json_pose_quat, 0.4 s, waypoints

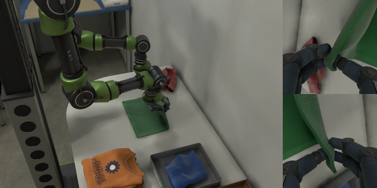R 490 -109 133, 52 7 -85, 85 -16 50, 0, tips 0 -4 141, 12 7 144, -12 7 144. L 516 104 134, 52 -7 -85, -85 -16 -50, 0, tips 0 3 140, 12 -7 144, -12 -5 144. Base. Camera 61 -1103 1152, 23 72 -65, 95 -30 0
{"right": {"position": [0.490, -0.109, 0.133], "rotation": [0.148, 0.727, 0.631, 0.227], "gripper": 0.000, "thumb": [0.000, -0.004, 0.141], "index": [0.012, 0.007, 0.144], "middle": [-0.012, 0.007, 0.144]}, "left": {"position": [0.516, 0.104, 0.134], "rotation": [0.147, -0.728, 0.630, -0.228], "gripper": 0.000, "thumb": [0.000, 0.003, 0.140], "index": [0.012, -0.007, 0.144], "middle": [-0.012, -0.005, 0.144]}, "base": [0.000, 0.000, 0.000]}

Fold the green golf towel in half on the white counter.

{"right": {"position": [0.487, -0.109, 0.131], "rotation": [0.153, 0.726, 0.631, 0.228], "thumb": [0.000, 0.016, 0.129], "index": [0.012, -0.011, 0.135], "middle": [-0.012, -0.009, 0.135]}, "left": {"position": [0.513, 0.104, 0.132], "rotation": [0.149, -0.727, 0.629, -0.231], "thumb": [0.000, -0.016, 0.129], "index": [0.012, 0.011, 0.135], "middle": [-0.012, 0.011, 0.135]}}
